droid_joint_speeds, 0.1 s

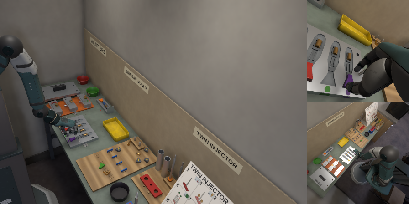R joints 110 32 143 -37 4, -69 -396 58, 0 -11 -99, -40 -91 10, 16, tips 15 26 124, 16 69 125, 6 44 74. Torso joints 628. Base. Camera -1146 -74 1069, 63 -53 -57, -58 -81 12

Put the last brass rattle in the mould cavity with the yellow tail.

[0.01, 0.23, -0.53, 0.14, 0.90, 0.82, 0.000, 0.000, 0.000, 0.000, 0.000, 0.000, 0.000, 0.000, 0.000, 0.000, 0.000, 0.000, 0.00]
